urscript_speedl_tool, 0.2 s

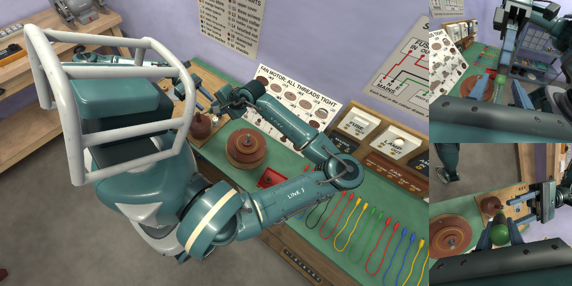R -8 584 507, -49 77 42, -57 -64 51, 29. L -52 600 547, 72 30 -62, -65 0 -76, 50. Base. Camera 928, -3 85 52, 100 3 0

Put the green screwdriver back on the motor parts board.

speedl(in_tool([0.000, 0.000, 0.000, 0.00, 0.00, 0.00]), a=5) # right
rq_move(254) # right
speedl(in_tool([0.001, 0.000, 0.106, 0.00, 0.00, 0.00]), a=5) # left
rq_move(140) # left
set_base([0.000, 0.000, 0.00])
